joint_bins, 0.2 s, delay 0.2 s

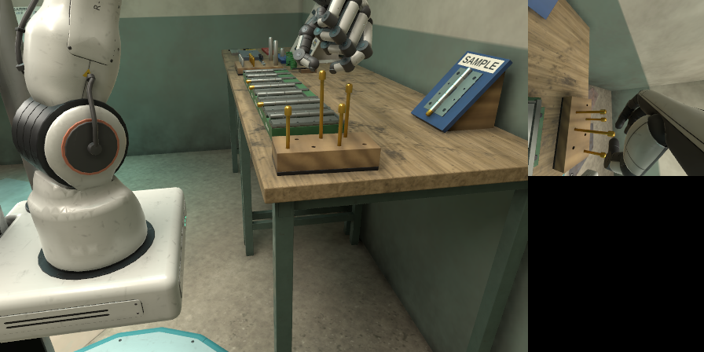R joints -39 15 90 -92 137 24, 455 143 993, -47 -40 -79, 64 -76 0, 11, tips 24 43 155, 25 90 156, 9 62 105, -14 57 93, -30 56 85. Torso joints 361. Base. Camera 248 -527 1118, 13 89 -43, 99 -16 -2

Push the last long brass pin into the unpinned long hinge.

128 128 130 130 125 131 22 128 128 128 128 128 128 128 128 128 128 128 128 128 128 128 128 128 128 128
